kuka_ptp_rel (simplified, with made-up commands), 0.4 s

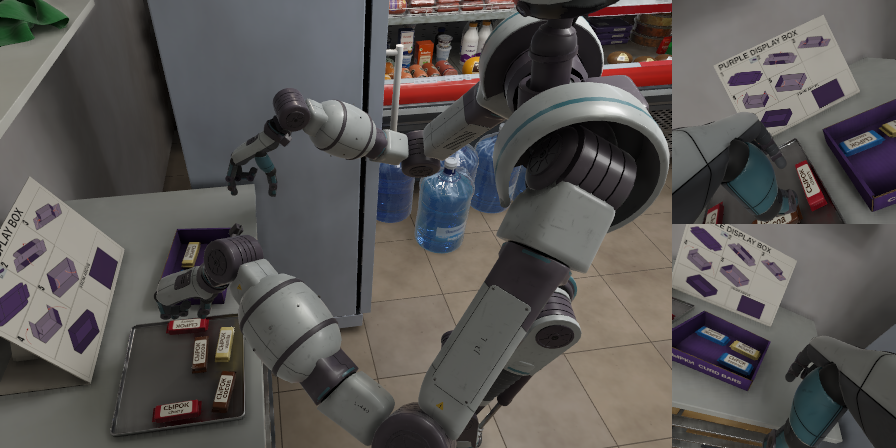R joints 34 27 -20 113 27 -88 27, 670 -175 140, -2 10 -99, 100 8 -1, 56, tips 22 6 153, 21 110 155, 9 54 93. L joints 37 39 -32 109 22 -76 56, 706 228 97, 11 -15 -98, -96 -26 -7, 21, tips 21 -29 153, 23 -87 155, 9 -53 92. Torso joints 556. Base. Camera 276 881 948, 12 -75 -65, -99 -15 -1

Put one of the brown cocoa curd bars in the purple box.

R: PTP_REL {A1 -0.13, A2 0.01, A3 -0.02, A4 -0.12, A5 0.01, A6 0.11, A7 -0.03}
R: GRIP(55.7)
L: PTP_REL {A1 -5.17, A2 5.24, A3 3.53, A4 -0.07, A5 4.17, A6 3.50, A7 -0.56}
L: GRIP(21.0)
